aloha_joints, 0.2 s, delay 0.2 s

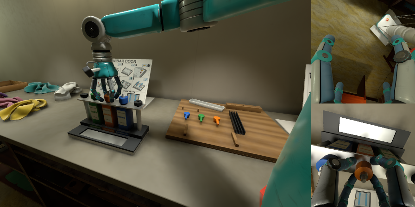R joints 81 46 -79 70 93 -81 47, 567 -253 953, 0 0 -100, 99 -14 0, 39, tips 0 -26 124, 26 0 124, 0 27 123, -25 0 124. L joints 87 78 -45 115 -61 113 -25, 347 300 1218, 0 0 -100, 0 -100 0, 126, tips 0 73 123, 73 0 123, 0 -73 123, -73 0 123. Torso joints 482. Base. Head -46 23. Camera 141 -66 1111, 64 -66 -39, -72 -70 0
[1.525, 1.366, -0.778, 2.009, -1.070, 1.976, -0.433, 1.00, 0.000, 0.073, 0.123, 0.073, 0.000, 0.123, 0.000, -0.073, 0.123, -0.073, 0.000, 0.123, 1.410, 0.805, -1.386, 1.218, 1.619, -1.419, 0.825, 0.31, 0.000, -0.026, 0.124, 0.026, 0.000, 0.124, 0.000, 0.027, 0.123, -0.025, 0.000, 0.124, 0.482, 0.000, 0.000, 0.000, -0.797, 0.404]

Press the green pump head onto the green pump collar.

[1.525, 1.366, -0.778, 2.009, -1.070, 1.976, -0.433, 1.00, 0.000, 0.073, 0.123, 0.073, 0.000, 0.123, 0.000, -0.073, 0.123, -0.073, 0.000, 0.123, 1.412, 0.804, -1.385, 1.218, 1.620, -1.422, 0.827, 0.33, 0.000, -0.028, 0.123, 0.029, 0.000, 0.123, 0.000, 0.028, 0.123, -0.028, 0.000, 0.123, 0.482, 0.000, 0.000, 0.000, -0.794, 0.403]
